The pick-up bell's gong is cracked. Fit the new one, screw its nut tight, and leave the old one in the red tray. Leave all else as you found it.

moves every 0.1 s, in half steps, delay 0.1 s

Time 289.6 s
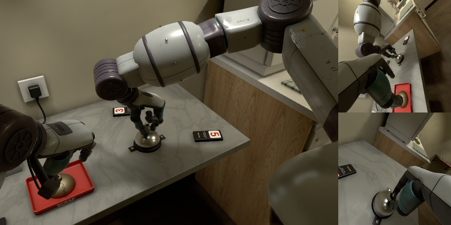C536 R488640426500600500585500552005t519540652i524575654m509556578e570548416 L448610354475595521449506414039t522482653i522401655m508446593e411617233

R494498513501498502500t500499500i501500500
Ri501501500
R495498508500500500500t502500500
R498498504i500500499
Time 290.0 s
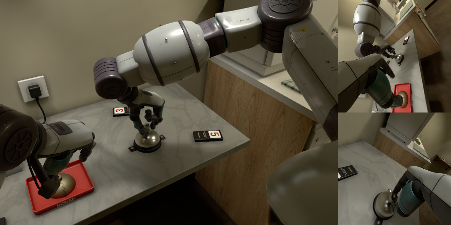C536 R487640427500600501585500553011t516536652i524577654m509556578e570548416 L448610354475595521449506414039t522482653i522401655m508446593e411617233

R499492503t503499500i500503500
R501478502t504494500i499508500m500499505
R503458501501500502500t504489500i497513500m500499507
R504440500504500502500t503486500i497513500m500501509
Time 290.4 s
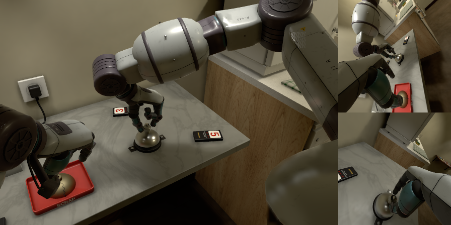C536 R487637428500600500585500552017t520532652i524583654m509555581e570547416 L448611354475595521449506414039t522482653i522401655m508446593e411617233

R513430499507500503500t501488500i498512500m500500508e529470494
R534426502510500505500t500492501m500500507e554470497
R561430507514500508500e580462495
R586442513518500510500i500502500e599452488
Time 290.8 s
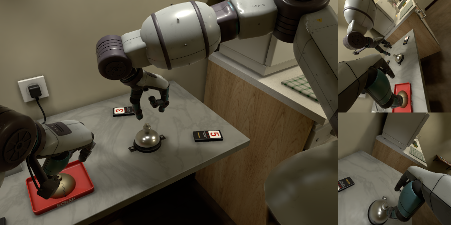C536 R491622428497600506585500552037t522518653i521597654m509555591e576541414 L448611354476595521449506414039t522482653i522401655m508446593e411617233

R600456513520500509500m500500501e610454484
R604466513520500509500e612460480
R600470513519500507500e612472480
R590472513516502507500e599470474
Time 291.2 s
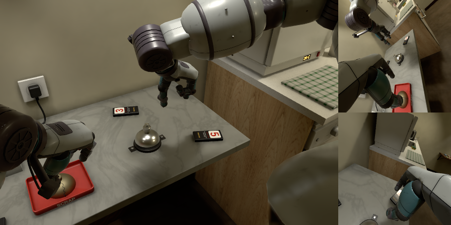C536 R511613431489597520585499553039t522517653i521598654m509555592e599532411 L448610354476595521449506414039t522482653i522401655m508446593e411617233

R579478510513502506500e583466467
R565480509512500504500e567468468
R546486507509500504500e551488480
R524492504
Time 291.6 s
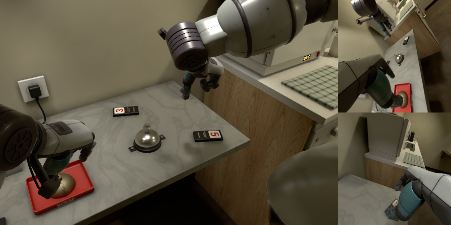C536 R527608434484594529585498553039t522517653i521598654m509555592e618526406 L448610354475595521449506414039t522482653i522401655m508446593e411617233

R507500503502502499500
hold
hold
hold
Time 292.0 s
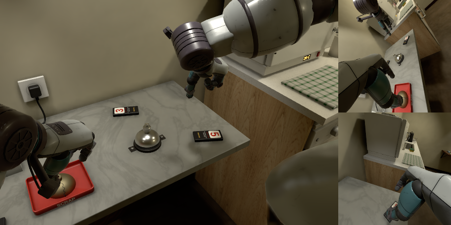C536 R528608434484594531586498552039t522517653i521598654m509555592e621526405 L448611354475595521449506414039t522482653i522401655m508446593e411617233

hold
hold
R500500500
hold
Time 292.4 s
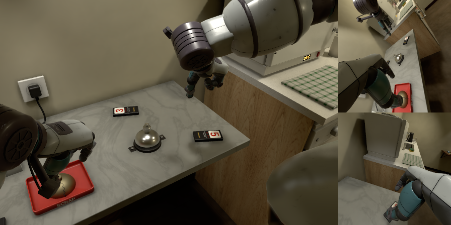C536 R529608434484594531586497552039t522517653i521598654m509555592e621526405 L448610354475595521449506414039t522482653i522401655m508446593e411617233

hold
hold
hold
hold
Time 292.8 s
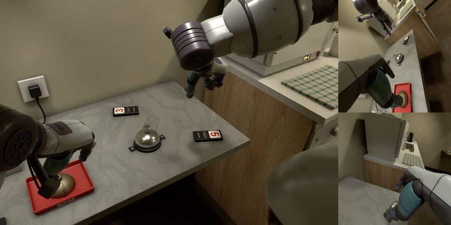C536 R529608434484594531586497552039t522517653i521598654m509555592e621526405 L448610354475595521449506414039t522482653i522401655m508446593e411617233

hold
hold
hold
hold
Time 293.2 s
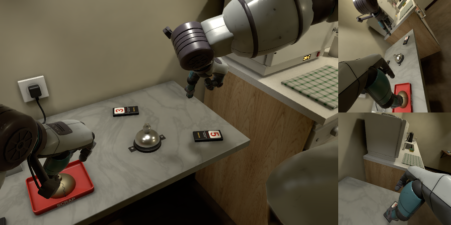C536 R529608434484594531586497552039t522517653i521598654m509555592e621526405 L448611354475595521449506414039t522482653i522401655m508446593e411617233

done
